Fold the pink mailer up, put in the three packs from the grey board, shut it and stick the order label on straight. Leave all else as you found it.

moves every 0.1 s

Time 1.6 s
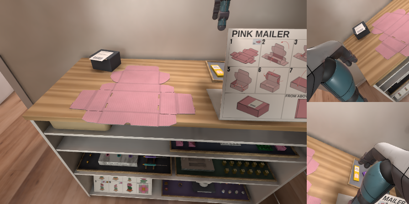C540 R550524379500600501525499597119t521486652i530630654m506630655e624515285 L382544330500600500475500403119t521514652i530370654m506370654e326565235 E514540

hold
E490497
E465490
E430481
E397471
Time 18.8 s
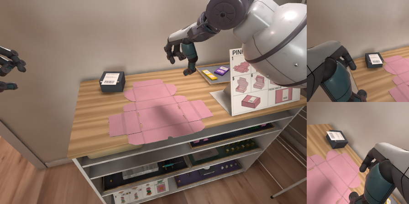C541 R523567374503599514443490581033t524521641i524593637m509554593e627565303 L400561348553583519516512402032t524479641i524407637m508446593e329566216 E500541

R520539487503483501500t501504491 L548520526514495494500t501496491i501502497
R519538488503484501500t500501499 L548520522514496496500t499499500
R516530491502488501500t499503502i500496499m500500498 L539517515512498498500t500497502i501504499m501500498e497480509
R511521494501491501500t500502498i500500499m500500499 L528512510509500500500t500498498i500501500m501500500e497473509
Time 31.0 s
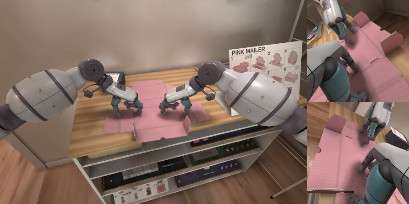C541 R523624373501600501402500522041t519516648i522601649m509554592e628588294 L469624374501600500401501488040t521482647i521399649m509446593e368585293 E500541

R485503493499506502500 L483503505500505501500t498506500
R493497498t504502496i500499497 L490496505t501503498i501504497
R503492507500501503500t501505491i501494492 L493492510499500499500t503496492i501505492
R510490515501502504500i502494492 L493489516500499497500t504493491i501502492
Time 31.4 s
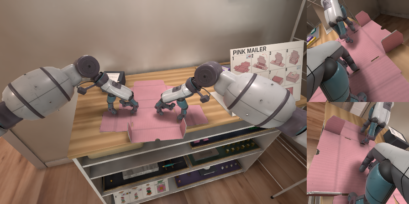C541 R519622371499600501404499529038t525518644i522599645m509554592e628588292 L464623375501600500400501493039t521484644i523404645m509446593e368584292 E500541

R518494522501503505500t499504492i502495492 L489494525500497496500t503494491i501502492e503497504
R520499527501503506500t500504492i501496493 L487498531501497494500t502495493i501503493e506499506
R522502532502503507500t500504500i500496500 L485502536501496493500t501492499i501507499m500500498e508501507
R522503532503503507500t501511498i501490498m500500497 L485503536501496493500t500500499i500500499m499500500
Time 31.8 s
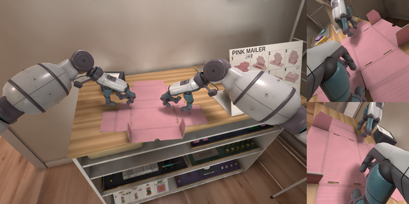C541 R525621380493600502405493532030t524523635i524593636m509554592e628588292 L460621385508600501401508490030t524477635i524407636m509446593e370584294 E500541

R523503532503504506500t500501498i500500498m500500501 L485503535501496493500t500500501i500500499
R522502529502504506500t500501499i500498498m500500499 L486501532501497494500t500496499i501505496m500500498
R514501519t500496498i500504499m500500502 L492501521501498496500t500501498i500499498m500500501
Ri500502500 Lt500498497i500502499m501500500
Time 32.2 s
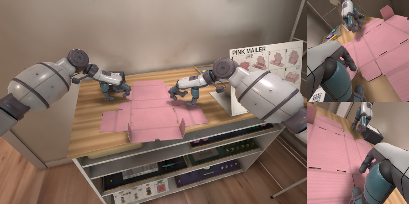C541 R534621392484599505408483536025t524527635i525589636m509554592e628590291 L454622399517598502403517485024t524473635i525412634m508446591e374585297 E500541

R500500501501500500500 Lt500503499i499497501m500500502
R499500499t500499500
hold
R497500494500497498500t500497504i499503503 L506500490500499502500t500503502i499497502
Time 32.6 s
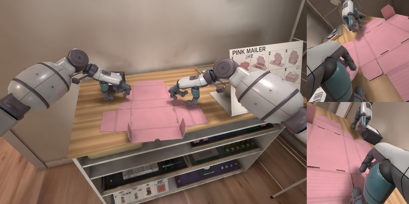C541 R534621393484598506408482536027t524525633i525591635m509554593e628590291 L454622399517598502403517485027t524475634i525409635m508446593e374585298 E500541

R493497485499492495500t496493509i498504507e500492505 L516498472499496505500t498505508i498494508
R488494476499487493500t495491513i497506511e499489508 L525495456499495507500t496508513i497492513
R487492473499486492500t497495509 L529493450499494507500t497506511
R486494472498486493500i499504506 L530495449499494507500i499497505e483493488
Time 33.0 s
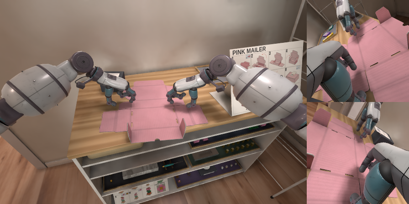C541 R530620385491600504403490522039t520516646i522598646m509554593e628587293 L462620385509600502403509479040t521483646i522400648m508446593e368584292 E500541

R487496475498486493500t501500502 L530497451498494507500t499500501
R489502480498489494500t500499501 L523503461498495506500
R493511487498493496500t501499500 L514511477t501500500
R497516494498497498500t501499500 L505517491499499501500t501501500
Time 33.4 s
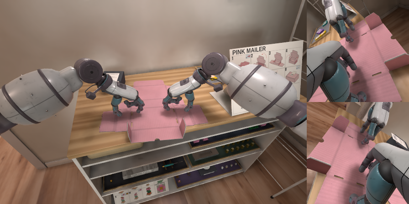C541 R526620376499600501400499508041t521516647i522600649m509554593e626586296 L471621369500600501404501472040t520483647i521399649m508446593e364583289 E500541

R499516498 L501516498
R500511500 L500512500t501501500
R500510500 L499511500
R500512499500501500500 L499513502499501500500
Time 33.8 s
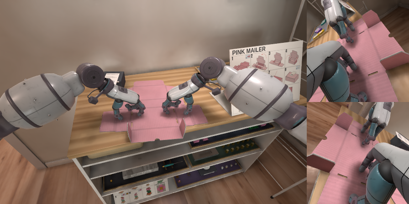C541 R526624376500600501400500507041t521516647i521600649m509554593e625588296 L472624369500600501404501472041t521484647i521399649m508446593e364585289 E500541

R499512498500503500500 L498513504499503500500t501501501
R498512496499504500500 L497513506499505500500
R497511495499505500500t503499500 L497513507499506500500
R497511495498505500500t505499501i500501501 L495513508499506499500t498502501
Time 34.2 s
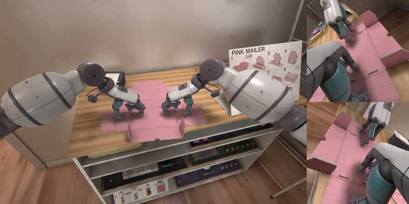C541 R525624375500600502401500512041t518516647i522600648m509554593e626588295 L471624370500600501403500477041t525484647i522399649m508446593e366585291 E500541

R496511495499505500500t506499501 L494513508500506499500t496502501
R495511495499505500500t507498501 L492513509500506499500t494502501
R493512495499505500500 L491513509500506499500t492503501i500502501
R490512495498505501500i500503500e502502496 L489513510500506499500t491504501
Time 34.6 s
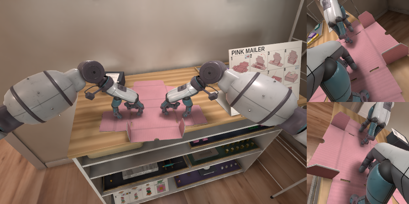C541 R524624374500600502402500519041t518515648i522599649m509554593e627588294 L470624372500600501401500484040t527482647i522398649m508446593e367585292 E500541

R488512495498506501500t508499500 L487513509500506499500t490505501
R486512495498506501500 L485513509499506500500t491505501
R485512495499505501500t509500500i500503501 L484513508499505500500i499505500
R487512496499504501500t510500500 L486513508500504500500t494506500
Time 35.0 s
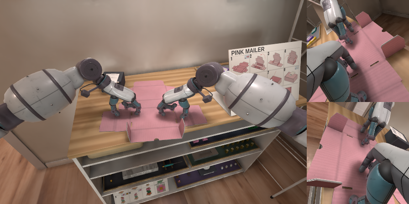C541 R520624372501600502403500526042t520514648i522599648m509554593e627588294 L466624374501600501400501492040t520482648i521396649m508446593e367584293 E500541

Rt509501500i500504501 Lt496507500i500507499
Lt498507500
Ri500505501 Lt500507501i501506500
Rt506501499 Li500506500
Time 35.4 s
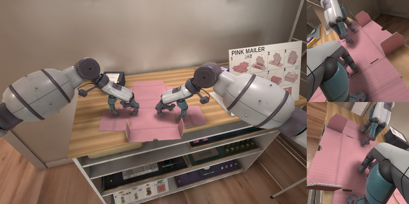C541 R518624371501600502404500527042t523515648i522600649m509554593e627588294 L465625375501600501400501493040t518483647i521399649m508446593e367584292 E500541

R497511500t503503497i500501498 L496511503t503503498i501505497
R497504500t501505491i501497492 L495505503t505497492i502506492
R498496500t498503500i500498500m500500499 L496496502t503498500i500503500m500500499
R499484500t498506499i501494499m500500497 L498484500t503494499i500504500m500500496e497490503
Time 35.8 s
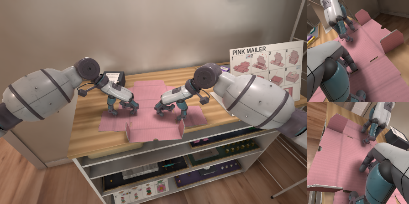C541 R518624369500600501404500528037t524519642i522598644m509554593e628588292 L464625374500600500400500493036t522481642i523404644m508446593e367584291 E500541

R501474497t499505499i501495499m500499496 L501473496t501495498i500504499
R503467489t500500496i500501498m500500501 L502466489t501500496i500498497m500500501
R504464483500498500500t501500491i501501493 L504464481500499500500t502500492i501499493
R508474478501494500500t501503491i501497491 L506473470501496500500t501497492i501502492
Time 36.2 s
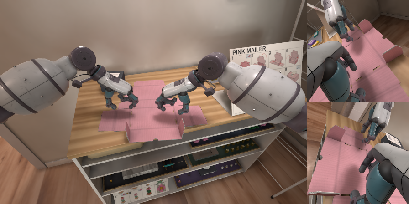C541 R519613367500600501404499528032t523522641i523595644m509554591e630584293 L464614372501600501400501493032t523478641i523405643m508446591e364579291 E500541

R512488475502491500500t501508493i502492492 L510489460501494500500t501492494i502508493
R516499472502489500500t501509498i502491497e519494482 L513500453502493500500t500490497i501509497e479497478
R518502473502489499500t500499500i500499499 L514503453502492500500t500501501i500501499
R516508476501490499500t500500499i500499499m500500497 L512507458502493500500t500500499i500501499m500500497
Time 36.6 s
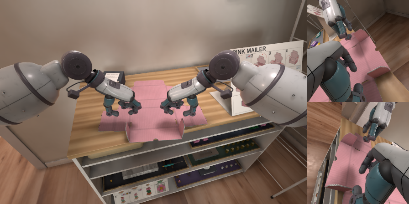C541 R525608356500600505401499514020t524530634i525587635m509554593e637581287 L469609354500600504401500483020t524470634i525413635m508446593e357577283 E500541

R512513480500491500500t500495500i500498500m499500500 L509513466501494500500t500505500i500503500m500500501
R507518489500494500500t500501500i500496501m500500501 L505518481t500499499m500500501
R503521496t500504500i500496500 L502521493t500496500i500504501
R501524500i501495500 L500523499i500504500
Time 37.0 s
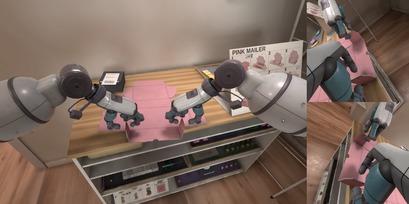C541 R528615351500600506400499505021t524528633i525584635m509554593e640583282 L472615345499600506402500478020t524471633i525416635m508446593e354579278 E500541

R501522501t500504500 L500522500500500500500t500496500
R500515500t500503500i500498500 L500515500t500497500
Rt500503500 Lt500497500i500501500
Rt500503500 Lt500497500
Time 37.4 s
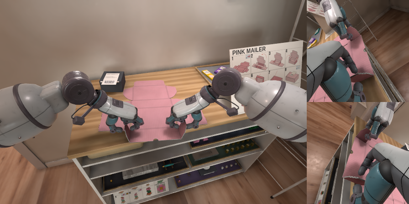C541 R528621351500600506400499505014t524533633i526581635m509554593e640586281 L472620345499600506403501478013t524467634i526419635m508447589e354581277 E500541

Rt500499500i500498500 Lt500500499i500503499m500499503
Rt500501499i501496499m500500497 Lt501498498i501505498m500500497
Rt500502500i500497500m499500500 Lt501500500i500501500m500500501
Rt500504500i501496500m500500501 Lt500496501i500503501m500500501
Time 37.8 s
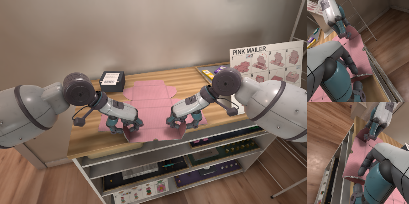C541 R528621351500600506400500505011t524535633i526578635m509554591e640586280 L472621344499600506402500478010t525464632i526423634m508446591e354582277 E500541

Rt500504501i500496501 Li500503501
Rt500504500i501496500 Lt499496500i500505500
Ri501495500 Lt500496500i501505500
Rt500503500i501495500 Lt500496500i501505500
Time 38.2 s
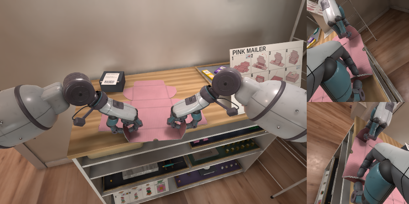C541 R528621351500600506400500505005t524539633i527574635m509554593e640586280 L472621344499600506402500478005t524461633i527426635m508446592e354582277 E500541

Rt500503500i500495500 Li501505500
Rt500504500i500495500 Lt500496500i500505500
Rt500505500i500495500 Lt500496499i500505500
Rt500500499i500500499 Lt500500499i500500499
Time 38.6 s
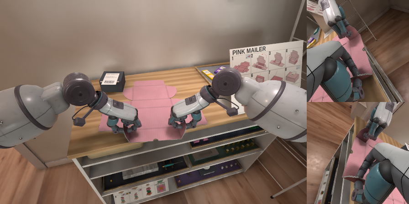C541 R528621351500600506400500505000t524542634i527568635m509554593e640586281 L472621345499600506402500478000t524457634i527432636m508446593e354582277 E500541

Rt500501499i500500499m500500498 Lt500499498i500501498m500500499
Rt500503498i500498498m500499496 Lt501497498i501503498m500500496
Rt501505497i501496498 Lt501495498
Rm500500496 Lm500500496
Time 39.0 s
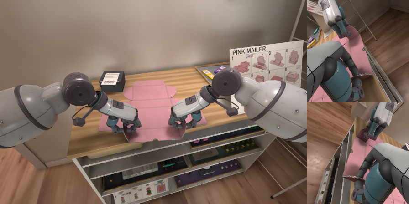C541 R528621351500600506400500505000t524543633i528566634m509554591e640586280 L472621345499600506402500478000t524457633i528434634m508445590e354582277 E500541

Rt501506498i501496499m500500496 L499500500t500494498i500504499m500500496
R497500497500503500500t500506498m500500496 L496500502500502500500m500500496
R494500495500505500500m500500496 L493500505500504500500m500500496
R491500494500506500500m500500496 L491500506500506500500i501504498m500500496
